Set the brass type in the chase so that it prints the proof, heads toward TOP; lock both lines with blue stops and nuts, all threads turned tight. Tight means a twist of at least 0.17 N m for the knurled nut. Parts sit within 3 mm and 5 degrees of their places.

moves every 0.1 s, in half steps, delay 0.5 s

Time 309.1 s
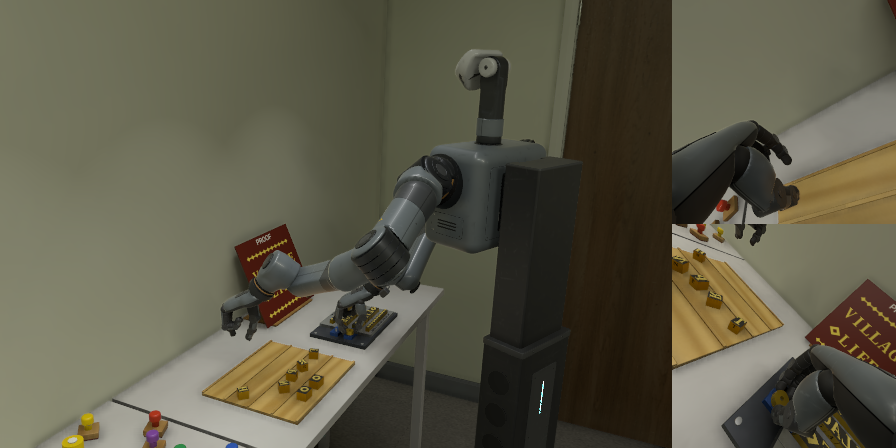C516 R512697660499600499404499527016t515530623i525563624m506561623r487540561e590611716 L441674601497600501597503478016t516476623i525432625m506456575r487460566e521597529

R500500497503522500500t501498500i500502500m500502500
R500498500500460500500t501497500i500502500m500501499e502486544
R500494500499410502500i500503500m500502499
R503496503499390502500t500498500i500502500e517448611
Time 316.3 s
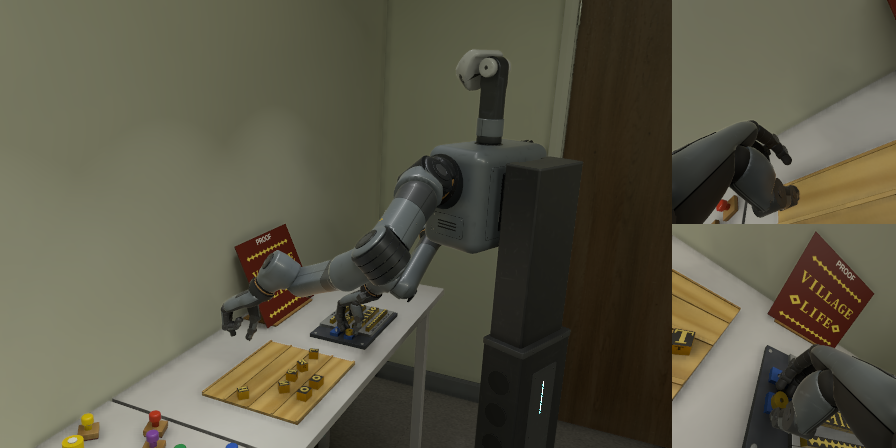C516 R512696660499600501421498561024t515526623i525567625m506566624r487540560e588617708 L441674601497600501597503478016t516476623i525432625m506456575r487460566e521597529

R497498500497388500500t500505500i499495500m500495500r500500501
R497498503498396499500i499495500
R497500503498432499500t500504500i500495500m500495500
R496502502498480499500t500502499i500499499m500500499
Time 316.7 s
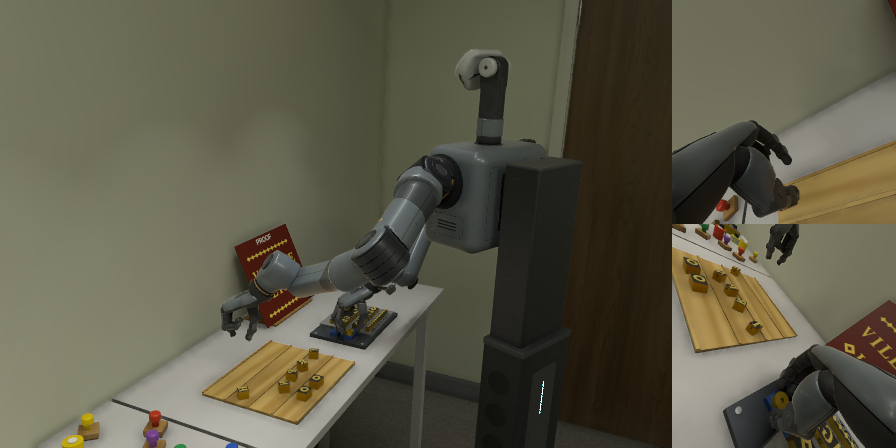C516 R512696660498600499402498483026t516525623i525568625m506568624r487540565e588600721 L441674601497600502597503478016t516476623i525432625m506456575r487460566e521597529

R498504499498542499500t501507498i500498499m500499499r500500498
R498502499500590500500t501512496i500496498m500498498r500500497
R500500497500610500500t501511497e563556534
R500500497502614501500t502511498i500495499m500497499r500500497
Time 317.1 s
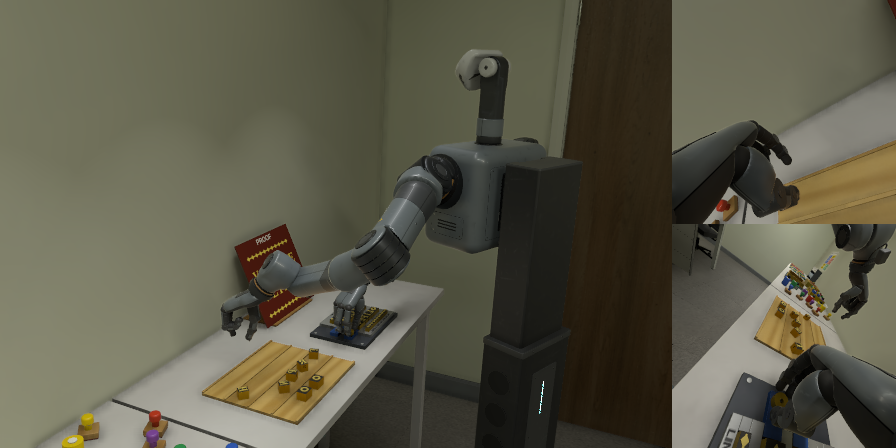C516 R512696660499600497444497417020t517528624i525564625m506564624r487540567e577588718 L441674601497600501597503478016t516476623i525432625m506456575r487460566e521597529

R498500496502614501500t502509498m500496499r500500497e539578491
R498500499503612500500
R497500497503612500500t503510498i500494499m500495499r500500497e510582448
R498500499503614500500
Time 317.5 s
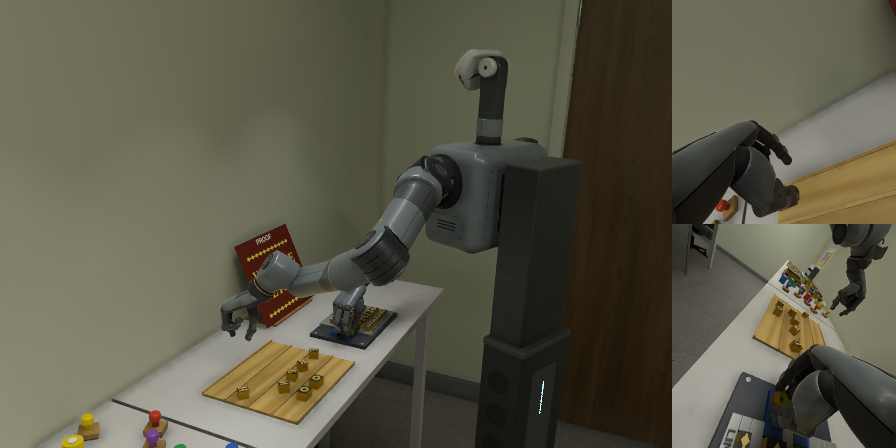C516 R512696660500600497428498431017t516529623i525563624m506563624r487540565e581591720 L441675601497600501597503478016t516476623i525432625m506456575r487460566e521597529

R498500499502614501500e490576413
R498500499503612500500t502508498i500496499m500497499r500500498
R497500497503612500500t500503499i500499499m500499499r500501500e478554390
R500500497503606500500t500499500i500501500m500501500r500500501
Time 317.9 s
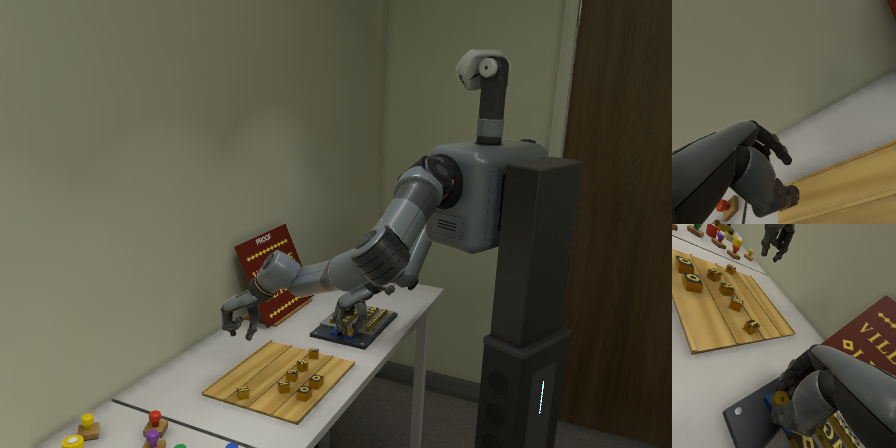C516 R512697660499600499400499507016t516530623i525562624m506563624r487540562e590606719 L441674601497600502597503478016t516476623i525432625m506456575r487460566e521597529

R501500498503570500500t500499500i500502500m500501500
R501500498501522498500t500498500i500502500m500501500
R502496501500460500500t500497500i500502500m500502500
R502494501500410500500t500496500i500504500m500503500e515468594
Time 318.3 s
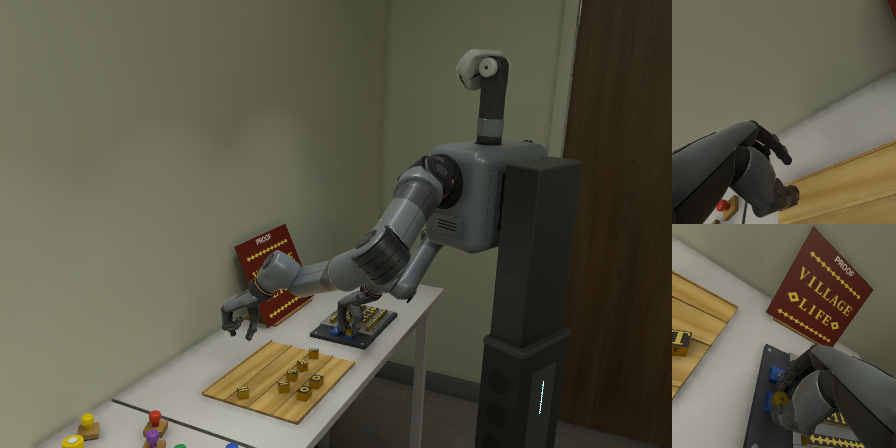C516 R511697660499600500437500578016t516530623i525562625m506562624r487540559e589622702 L441674601497600501597503478016t516476623i525432625m506456575r487460566e521597529

R502496501499390502500i500503500m500503499
R502500501499388502500i500503500m500502500r500500503e515436604
R502500501497390500500t501499500i500502500r500500504
R502498501498390499500r500500505e507422579
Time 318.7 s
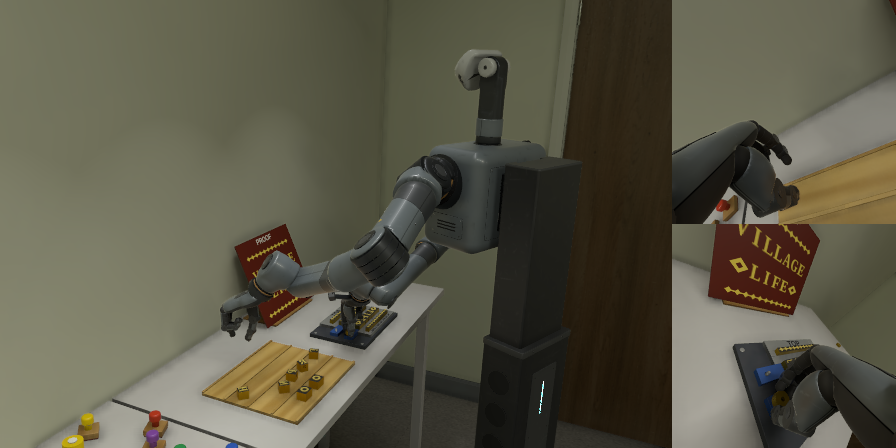C516 R511697660501600501482499598019t516529623i525564625m506565624r487540560e586628688 L441675601498600502597503478016t516476623i525432625m506456575r487460566e521597529

R500498500497388500500e497418563
R499498502497388500500r500500502
R499500504497390500500r500500501
R499500502497390500500r500500501
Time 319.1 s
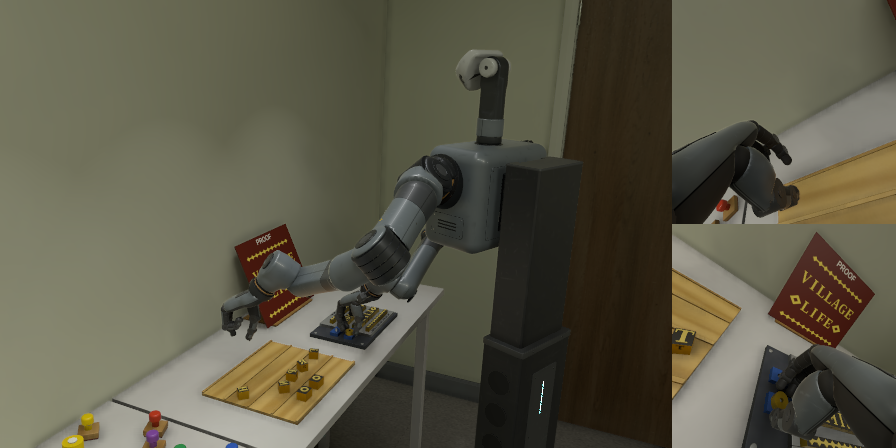C516 R512696660499600501421498561026t516525623i525568625m506568624r487540561e589618708 L441674602497600501597503478016t516476623i525432625m506456575r487460566e521597529

R497498500497388500500
R496496502497396500500m500501500e432448456
R496496502498436499500
R499498502500476497500
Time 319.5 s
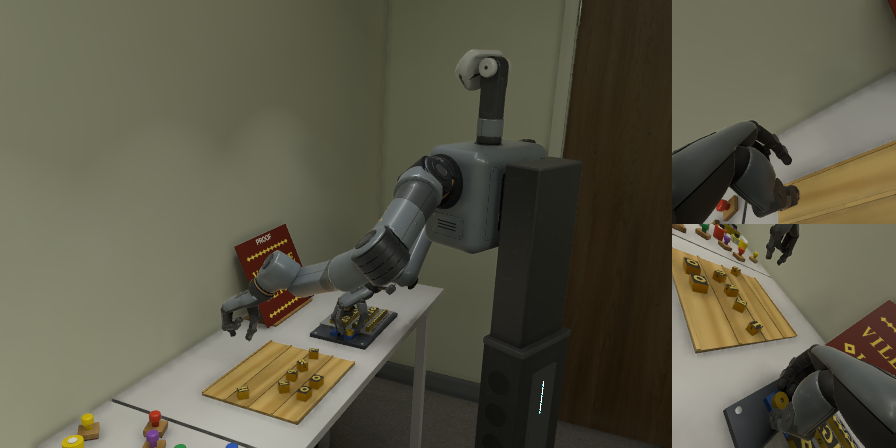C516 R512696660499600499401499483027t516525623i526569625m506569624r487540566e589602721 L441674601497600502597503478016t516476623i525432625m506456575r487460566e521597529

hold
hold
R498502499499500502500t500502500i500497500m500498500
R497504500499498502500t500504500i500495500m500495500
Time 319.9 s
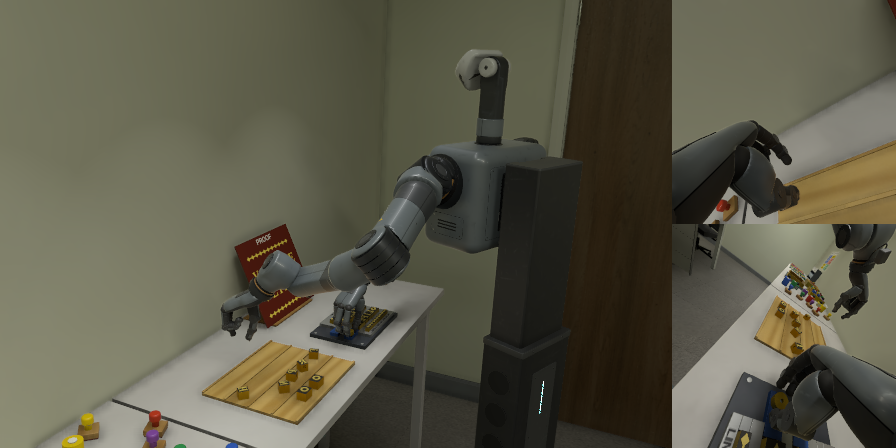C516 R512696660499600497444497417028t517525623i526569625m506569624r487540566e577588718 L441674601497600501597503478016t516476623i525432625m506456575r487460566e521597529

R497504500500498500500t500504500
R500502500500506500500t500504500i500495500m500495500
R501500498500546500500t500499500i500499500m500501500
R501500498500590500500t501503499i500499499m500499499r500500499
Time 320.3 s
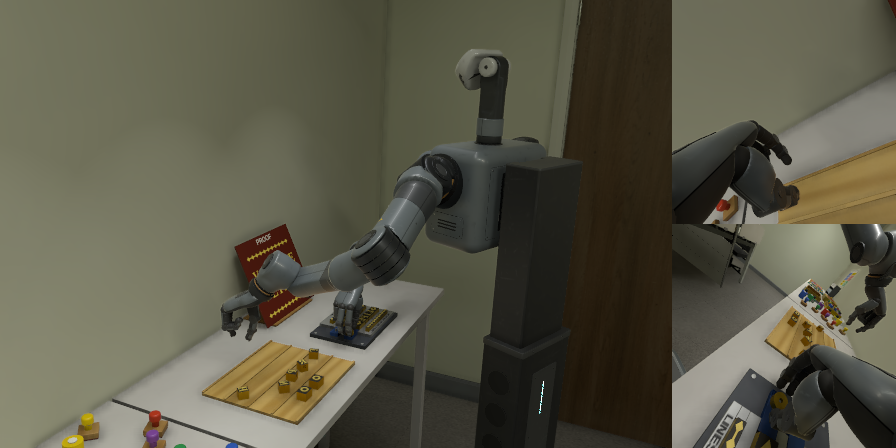C516 R512696660500600497453497412028t517525623i526569625m506569624r487540566e575586715 L441674601497600501597503478016t516476623i525432625m506456575r487460566e521597529

R501500498501610498500t501508498i500498499m500498499r500500497e569562537
R503500500503614500500t502512497i500496498m500495498e561578515
R501500496502612501500i500496499r500500497
R498500496502612501500i500494499m500497499r500500497e530586468
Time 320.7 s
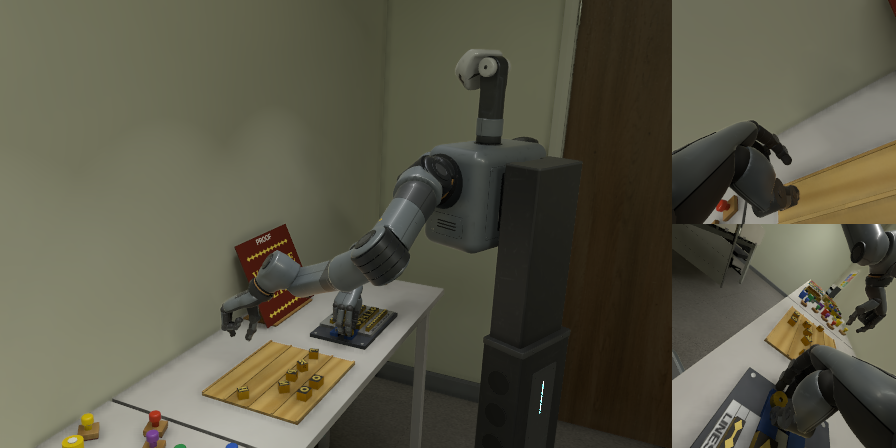C516 R512696660500600496452497412020t517528623i525564625m506565624r487540566e575588716 L441675601497600502597503478016t516476623i525432625m506456575r487460566e521597529

R498498496502612501500r500500497
R498498496503612500500r500500497e496578426
R498498496503612500500r500500497
R497500497503612500500t502508499i500496499e481564398
